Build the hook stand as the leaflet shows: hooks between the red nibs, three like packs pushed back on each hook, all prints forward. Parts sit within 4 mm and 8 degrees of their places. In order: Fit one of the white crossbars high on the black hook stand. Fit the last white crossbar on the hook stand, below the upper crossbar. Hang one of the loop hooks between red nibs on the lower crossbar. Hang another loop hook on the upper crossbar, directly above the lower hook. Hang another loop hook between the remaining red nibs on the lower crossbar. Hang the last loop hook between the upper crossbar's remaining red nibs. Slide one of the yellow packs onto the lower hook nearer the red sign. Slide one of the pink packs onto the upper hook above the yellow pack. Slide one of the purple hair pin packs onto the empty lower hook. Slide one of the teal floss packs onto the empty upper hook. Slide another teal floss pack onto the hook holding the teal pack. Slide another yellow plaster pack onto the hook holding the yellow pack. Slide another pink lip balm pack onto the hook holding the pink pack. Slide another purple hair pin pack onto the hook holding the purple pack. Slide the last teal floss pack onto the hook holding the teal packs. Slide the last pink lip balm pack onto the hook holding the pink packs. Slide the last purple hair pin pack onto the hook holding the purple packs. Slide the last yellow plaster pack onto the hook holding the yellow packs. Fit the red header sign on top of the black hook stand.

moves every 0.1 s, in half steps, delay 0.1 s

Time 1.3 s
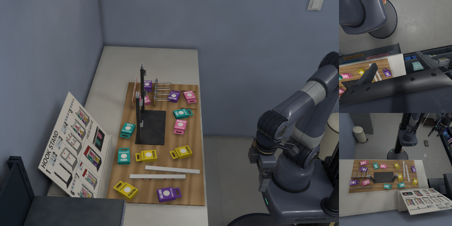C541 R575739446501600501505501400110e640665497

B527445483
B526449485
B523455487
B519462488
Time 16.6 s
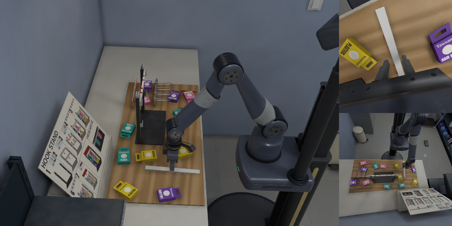C541 R510815518501600500492500400037e556685524

R501528499
R503520500
R501512501
hold
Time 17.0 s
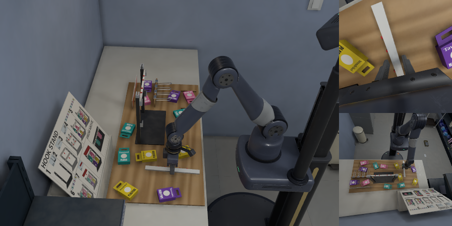C541 R511821518501600500492500400037e552688523

hold
R501498501499500501463
hold
R501500501
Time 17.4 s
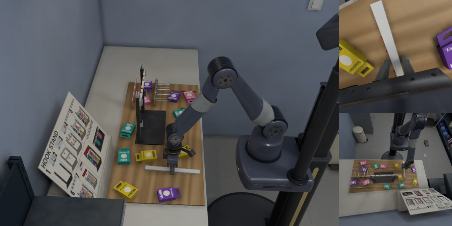C541 R510822518500600500492500400031e551689523

hold
hold
hold
R503490500
R501478501500502500500
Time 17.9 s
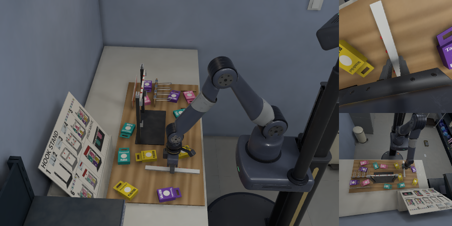C541 R511822518500600500492500400021e552689523

R502460504497510500500
R500444508492522500500
R503442520484544499500
R506448531477564498500
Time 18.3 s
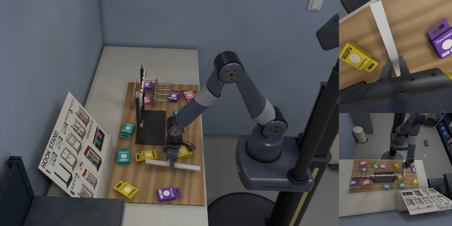C541 R511812519500600495480496402021e557684525

R507456537474572498500
R507464537474572495500
R505468538473572491500
R504472537473568491500
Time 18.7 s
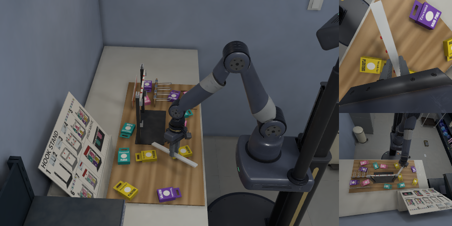C541 R512803526496597477431481430021e564679534

R502476535470568491500
R502476535470570491500
R499476535469568489500
R498478534467566491500
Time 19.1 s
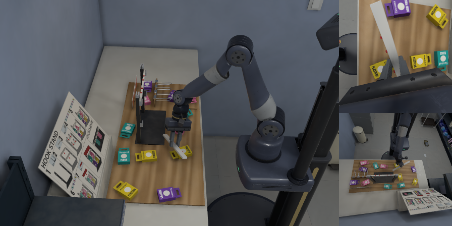C541 R512798534486591461405477479021e569677542

R497480535464566491500
R495480537463566490500
R494480538462564488500
R491480538460564490500
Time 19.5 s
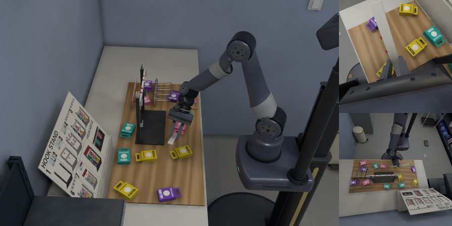C541 R510794542470580448407487534021e572677550

R491480538459564491500
R488482538456562491500
R487482540455560493500
R484482543455558493500
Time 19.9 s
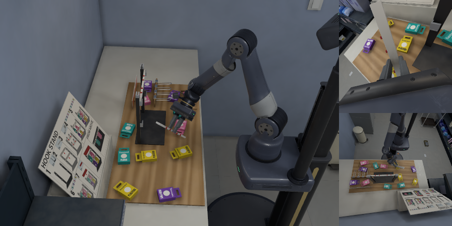C541 R508790550449565444434512574021e574678558

R483482544453558494500
R480482544449556496500
R477482547448556497500
R476484549448554500500
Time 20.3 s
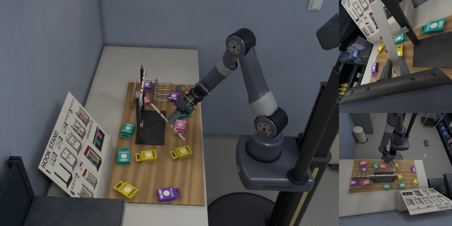C541 R503786560428548450471545585021e574681564

R471484550446554501500
R469486553445552503500
R463486556442550506500
R458488559442548508500
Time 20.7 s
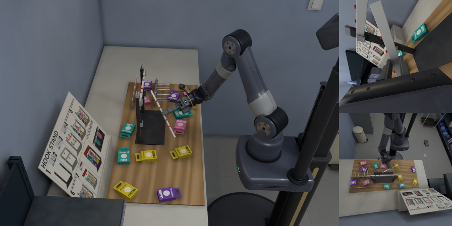C541 R497783572410530467502577564021e571685570

R449490559441546513500
R442494561442544517500
R436500555447538518500
R437506542455530518500
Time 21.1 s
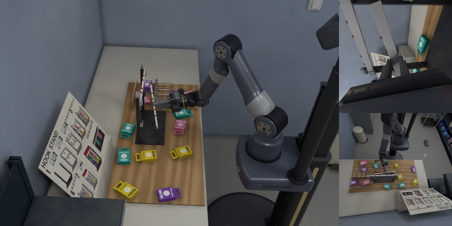C541 R483782587401509493508598517021e561695575

R451508525469520515500
R466508509482512510500
R484504502
R496500499499500501500
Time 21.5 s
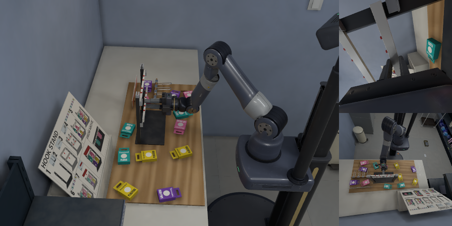C541 R475784590400501503501600500021e554701574

hold
R501498499500500500500
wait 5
R501498499
hold
hold
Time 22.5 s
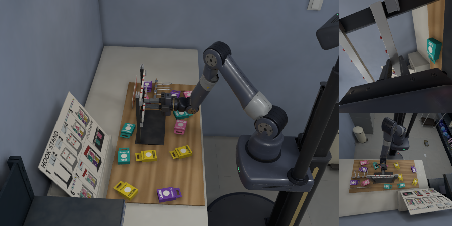C541 R475783590400501503501600500021e554702574

hold
R500500497
R496500499497500500500
R493500499
R493498499497500500500
R494500500
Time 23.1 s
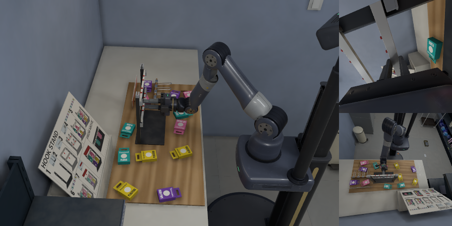C541 R474784590400501503501600499021e553702574

R497504500
R500506500
R501504501499500501500
R501504501
